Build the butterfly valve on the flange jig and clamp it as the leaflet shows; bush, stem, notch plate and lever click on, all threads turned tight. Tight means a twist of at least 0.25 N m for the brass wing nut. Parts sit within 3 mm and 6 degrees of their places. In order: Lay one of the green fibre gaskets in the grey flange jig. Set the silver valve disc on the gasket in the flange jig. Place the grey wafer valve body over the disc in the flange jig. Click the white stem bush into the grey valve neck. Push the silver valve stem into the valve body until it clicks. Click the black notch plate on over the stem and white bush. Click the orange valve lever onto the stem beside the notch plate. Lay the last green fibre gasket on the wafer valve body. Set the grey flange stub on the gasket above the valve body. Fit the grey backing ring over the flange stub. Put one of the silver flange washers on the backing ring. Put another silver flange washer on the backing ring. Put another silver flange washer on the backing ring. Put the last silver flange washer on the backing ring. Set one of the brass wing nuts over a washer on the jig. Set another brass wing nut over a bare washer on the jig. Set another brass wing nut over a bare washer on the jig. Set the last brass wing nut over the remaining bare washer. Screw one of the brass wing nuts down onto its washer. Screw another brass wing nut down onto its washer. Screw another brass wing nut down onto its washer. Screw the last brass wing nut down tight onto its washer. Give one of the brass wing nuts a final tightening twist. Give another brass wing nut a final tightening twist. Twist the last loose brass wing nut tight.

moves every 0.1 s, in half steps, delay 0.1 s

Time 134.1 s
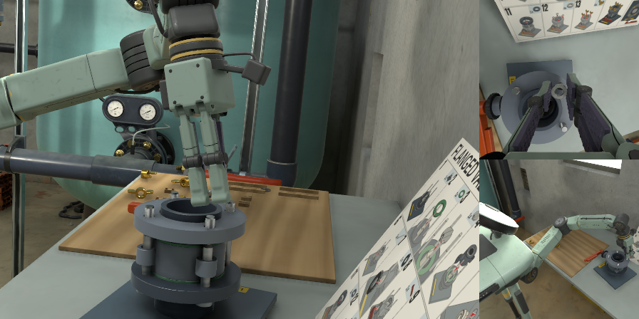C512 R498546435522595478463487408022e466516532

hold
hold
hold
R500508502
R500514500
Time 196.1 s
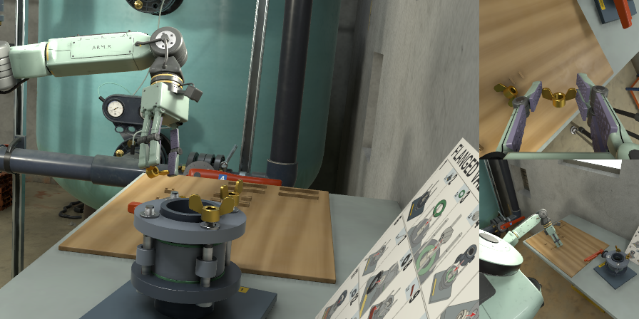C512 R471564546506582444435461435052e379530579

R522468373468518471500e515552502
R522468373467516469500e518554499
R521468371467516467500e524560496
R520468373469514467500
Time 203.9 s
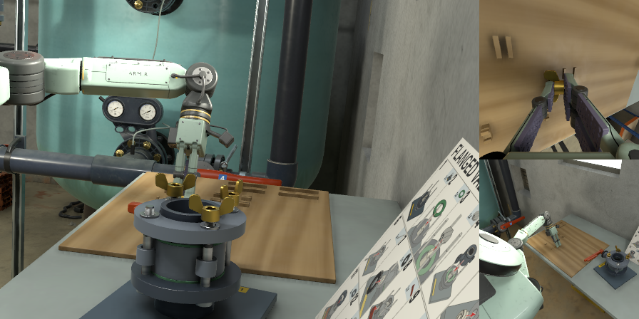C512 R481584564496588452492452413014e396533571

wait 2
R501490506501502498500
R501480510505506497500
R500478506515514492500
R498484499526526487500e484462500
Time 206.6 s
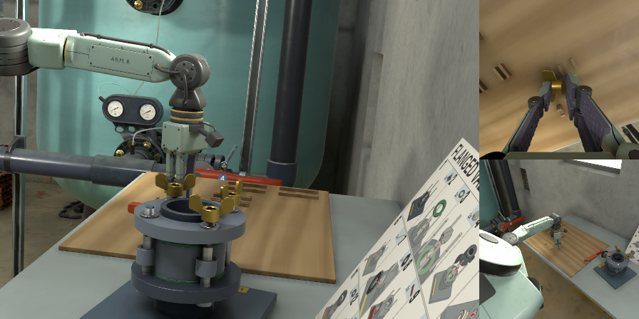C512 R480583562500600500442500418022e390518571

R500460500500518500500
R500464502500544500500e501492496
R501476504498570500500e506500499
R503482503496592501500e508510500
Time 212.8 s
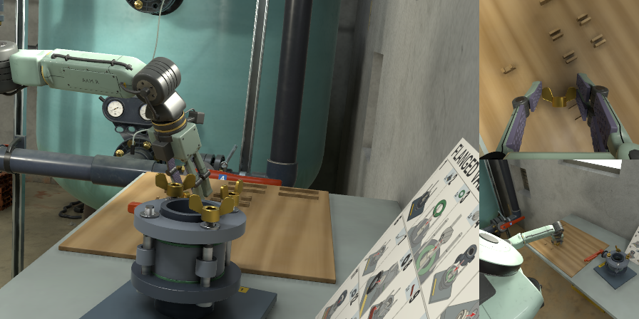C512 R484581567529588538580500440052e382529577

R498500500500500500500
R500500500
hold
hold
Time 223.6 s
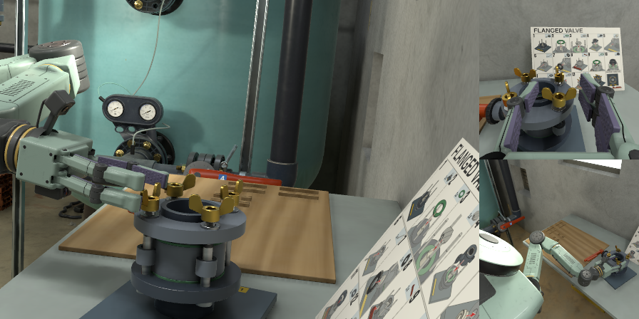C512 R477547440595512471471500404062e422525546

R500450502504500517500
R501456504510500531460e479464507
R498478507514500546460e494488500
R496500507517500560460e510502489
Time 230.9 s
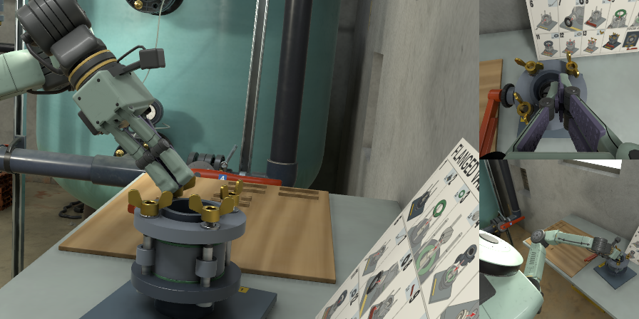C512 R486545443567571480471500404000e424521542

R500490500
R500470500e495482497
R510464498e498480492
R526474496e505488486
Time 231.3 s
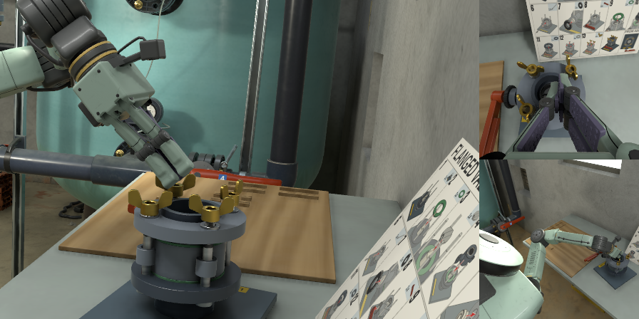C512 R486540443568571479471500404000e424518541

R547494490e514500480
R563508488
R557518488
R537522493
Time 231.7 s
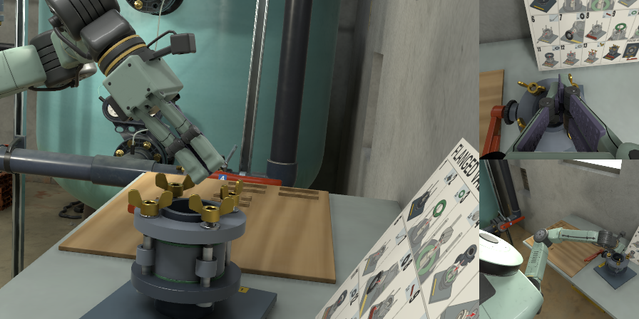C512 R496540441567571480471500404000e426518537

R516518498
R504508499
hold
R500500500
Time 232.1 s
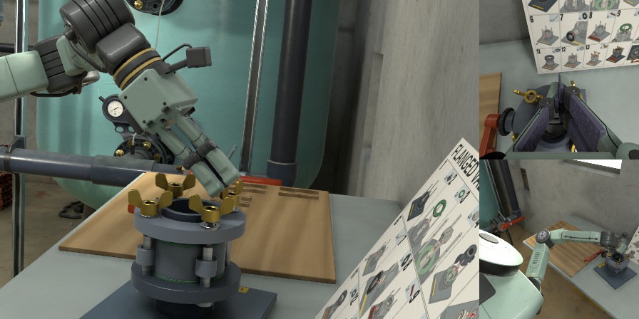C512 R500543440567571480471500404000e428521536

hold
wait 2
R517500496
R534500487
R532502473
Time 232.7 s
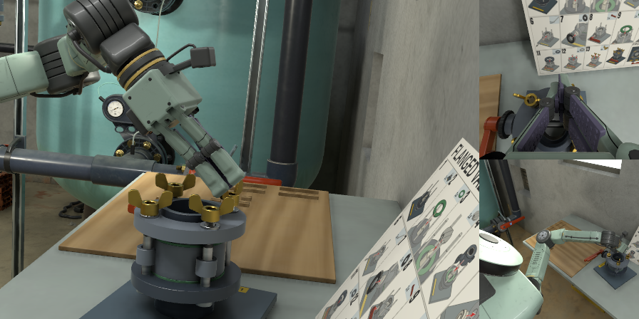C512 R502543440568571480471500404000e429521535

R517500463
R499500457e512488464
R485500458
R471500466
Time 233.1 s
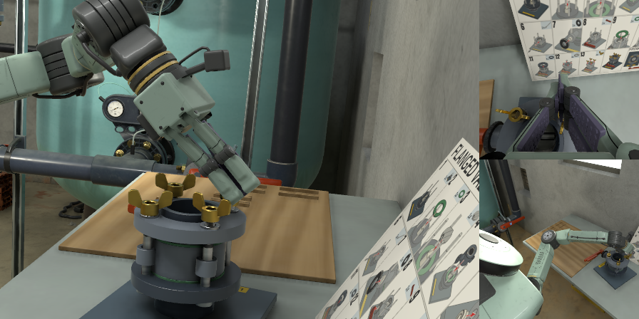C512 R504543431568571480471500404000e432520526

R459502477
R455502495
R456504513
R466504529
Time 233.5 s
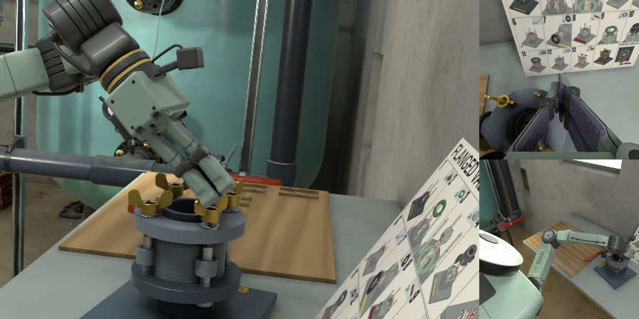C512 R497543429568570479471500404000e432519526

R479504538
R497500544
R513500544e484504533
R530500536e491504521
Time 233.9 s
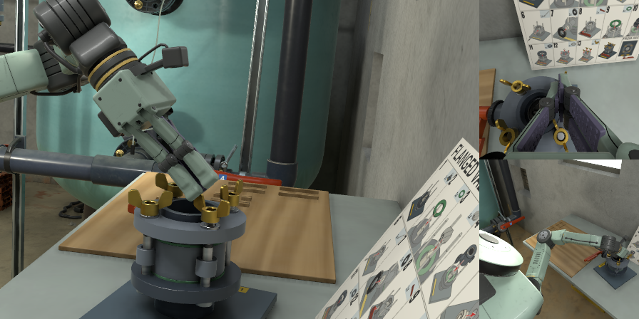C512 R494544437568571479471500404000e429520534

R541502523e500506506
R544504503
R543504489
R536504472
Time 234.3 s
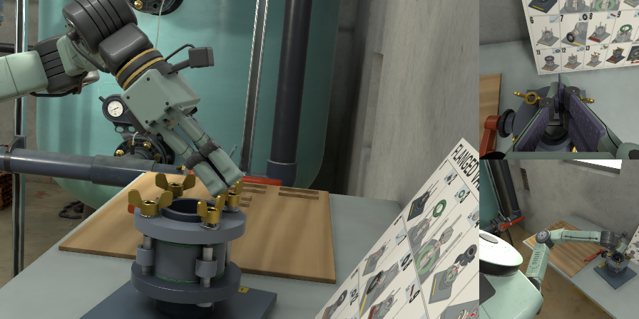C512 R502543440567571479471499404000e428521535

R523504459
R503502454
R487500456
R473500466
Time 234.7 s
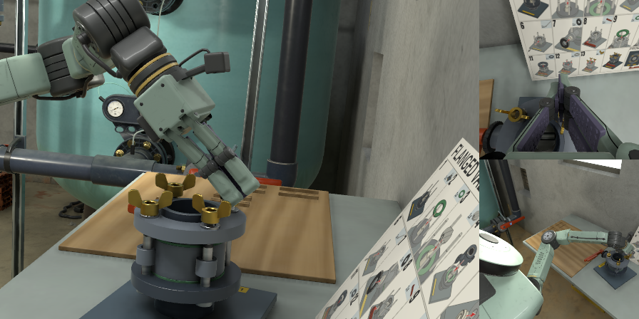C512 R505544433567571480471500404000e432521528

R461500475e499488494
R455502493e490486511
R457502511e487492522
R466502527
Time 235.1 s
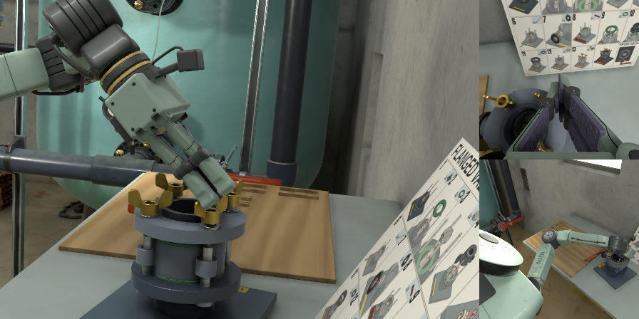C512 R496544429568571479471500404000e431519528

R477502539
R495502545
R513500544
R530500536
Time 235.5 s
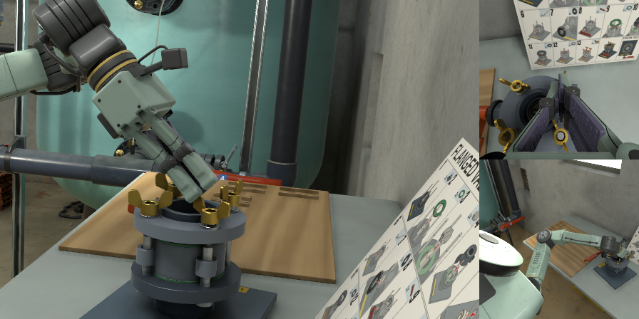C512 R494544436568571479471500404000e429520534

R539502525
R545504507
R545504489
R536504472
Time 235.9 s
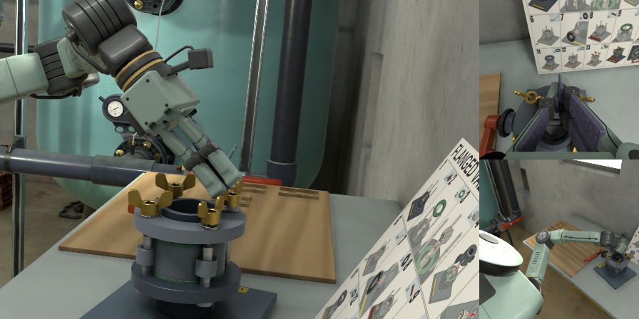C512 R502544440567571479471499404000e429522536

R523502459e517492461
R505500455
R489500455
R474500463
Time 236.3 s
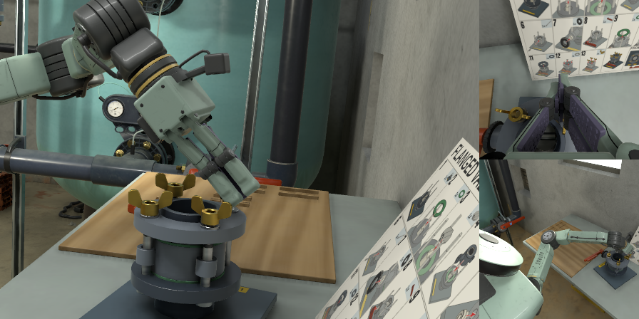C512 R505544433567571480471500404000e432521528

R462500472
R454502491
R455502509
R463502526
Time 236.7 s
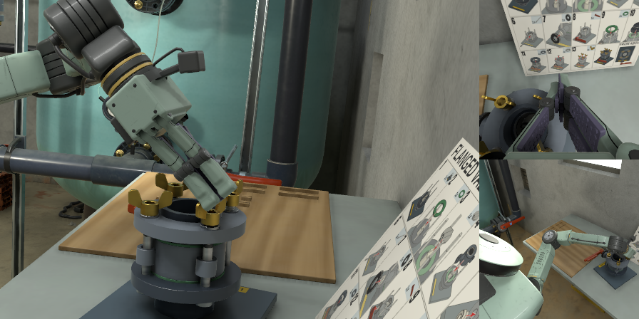C512 R498544429568571480471500404000e433520526

R476502537e479494540
R495502545e481502540
R509500545e486508533
R526500537e491510523
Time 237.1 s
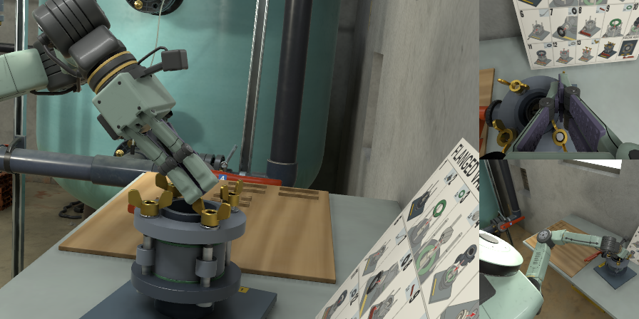C512 R494544436568570479471500404000e429520533

R540502527e498508509
R546504509
R543504491
R535504475
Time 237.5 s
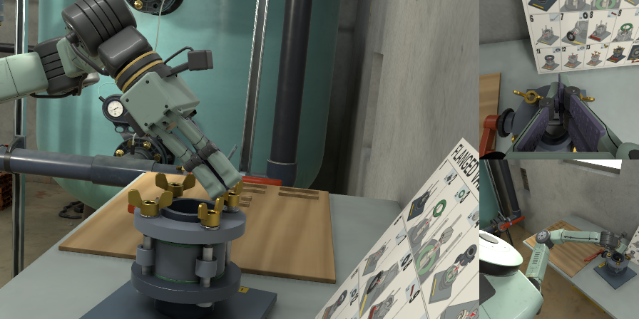C512 R501544440567571479471499404000e428522536

R525502461
R506502457
R490500461
R488500476
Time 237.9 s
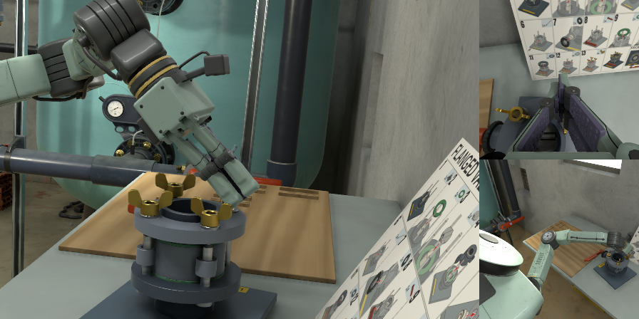C512 R505545433567571480471500404000e432522528

R493500487
hold
hold
R500478500
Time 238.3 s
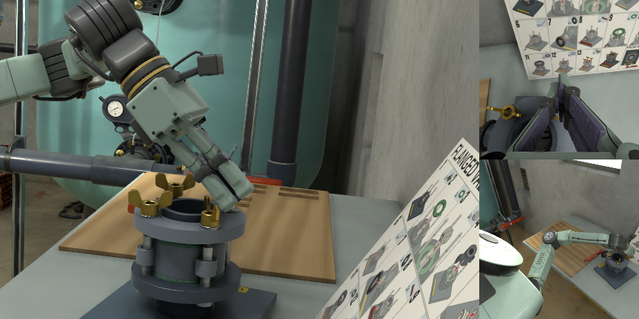C512 R504545431568571480471500404000e433521526

R499458504
R497454519e488476509
R496468540e481482530
R492490568
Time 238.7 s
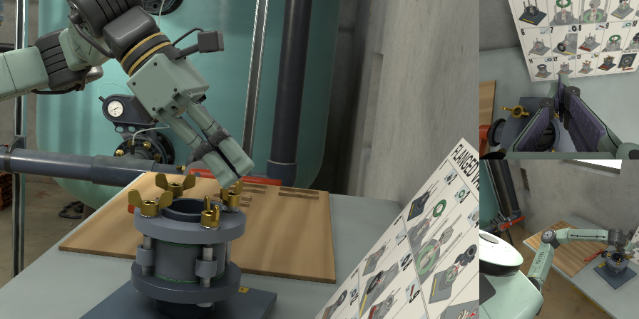C512 R503537433568571480471500404000e432518527

R488512590
R488522592
R490522577
R494524549e475516541
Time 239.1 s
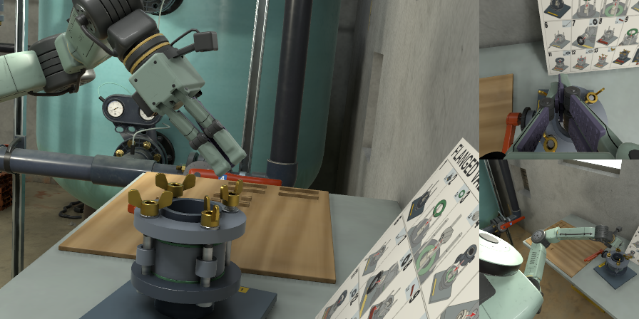C512 R501540453568571479471500404000e423523545

R498524523
R500516508
hold
hold
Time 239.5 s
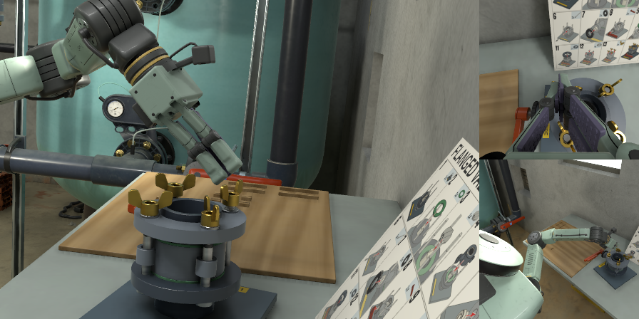C512 R500543456568571479471500404000e422525547

hold
R513500511
R528500522
R539502517
R541502500
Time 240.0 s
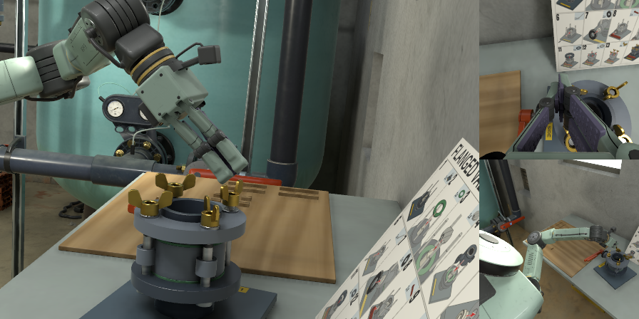C512 R503543458567571479471500404000e422525548

R536500479
R529502468
R514502459
R499502455e515488471
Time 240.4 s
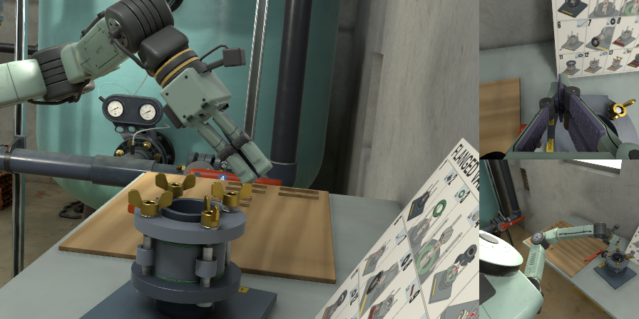C512 R511543456567571480471500404000e425526543

R480500460
R465500468
R457502484
R455502501
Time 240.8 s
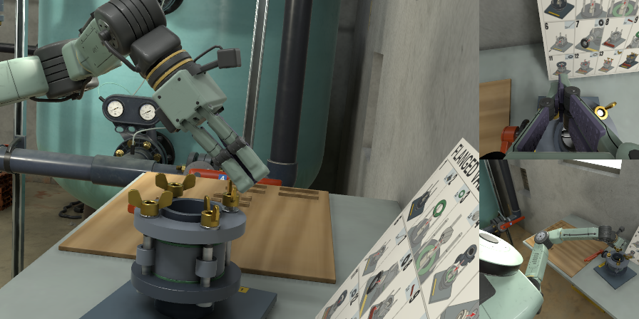C512 R508543448568571480471500404000e428524538

R460502520
R467504533
R486502543
R503500545e479504530
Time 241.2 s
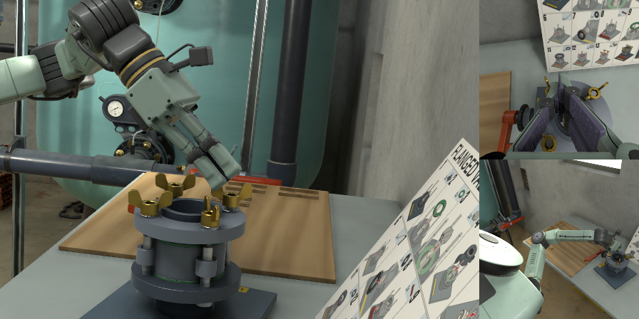C512 R499544450568571479471500404000e424524544

R519500541e485504520
R531500533e494506510
R543502516e507506494
R545504499
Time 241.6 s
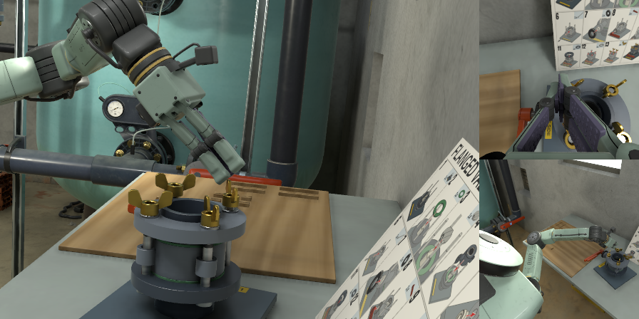C512 R502543459567571479471500404000e421526548

R541504481
R533504467
R516502457
R500502452
